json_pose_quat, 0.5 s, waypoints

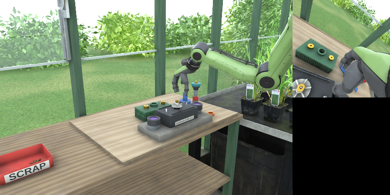R 542 -338 153, 0 0 -100, 81 -59 0, 55, tips 15 10 125, 23 78 125, 6 82 125, -10 41 66. Base. Camera 224 755 486, 40 -87 -31, -91 -41 -2
{"arm": {"position": [0.542, -0.338, 0.153], "rotation": [0.002, -0.892, -0.451, -0.001], "gripper": 0.055, "thumb": [0.015, 0.010, 0.125], "index": [0.023, 0.078, 0.125], "middle": [0.006, 0.082, 0.125], "ring": [-0.010, 0.041, 0.066]}, "base": [0.000, 0.000, 0.000]}

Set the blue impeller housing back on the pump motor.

{"arm": {"position": [0.555, -0.455, 0.133], "rotation": [0.001, -0.954, -0.300, -0.001], "gripper": 0.034, "thumb": [0.015, 0.021, 0.124], "index": [0.023, 0.071, 0.125], "middle": [0.006, 0.071, 0.125]}}
